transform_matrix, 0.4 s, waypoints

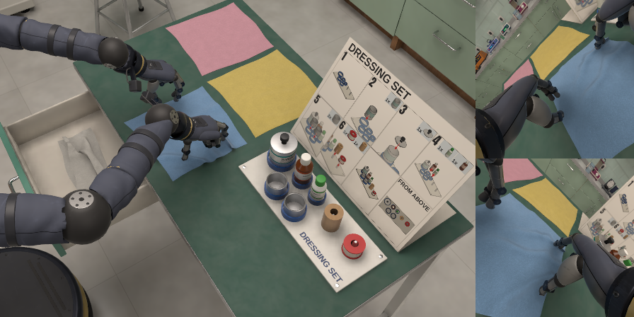R 709 -219 855, 1 0 -100, 100 -2 1, 96, tips 15 -9 124, 24 101 126, 6 103 126, -10 40 64, -22 40 58. L 721 -34 868, 2 0 -100, -97 24 -1, 30, tips 15 -24 124, 24 -69 126, 6 -70 125, -10 -40 66, -21 -39 60. Base. Camera 303 -891 1895, 35 46 -82, 79 -61 0
right matrix: 0.016 1.000 0.008 0.709 1.000 -0.016 0.002 -0.219 0.003 0.008 -1.000 0.855; gripper: 0.096; thumb: 0.015 -0.009 0.124; index: 0.024 0.101 0.126; middle: 0.006 0.103 0.126; ring: -0.010 0.040 0.064; little: -0.022 0.040 0.058
left matrix: -0.240 -0.971 0.015 0.721 -0.971 0.240 0.004 -0.034 -0.007 -0.014 -1.000 0.868; gripper: 0.030; thumb: 0.015 -0.024 0.124; index: 0.024 -0.069 0.126; middle: 0.006 -0.070 0.125; ring: -0.010 -0.040 0.066; little: -0.021 -0.039 0.060
base: 0.000 0.000 0.000

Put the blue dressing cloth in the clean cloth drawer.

right matrix: 0.016 1.000 0.007 0.709 1.000 -0.016 0.003 -0.218 0.003 0.007 -1.000 0.859; thumb: 0.015 -0.011 0.124; index: 0.024 0.104 0.125; middle: 0.006 0.104 0.126; ring: -0.010 0.040 0.065; little: -0.022 0.039 0.059
left matrix: -0.240 -0.971 0.015 0.721 -0.971 0.240 0.003 -0.034 -0.007 -0.014 -1.000 0.868; thumb: 0.015 -0.025 0.124; middle: 0.006 -0.069 0.125
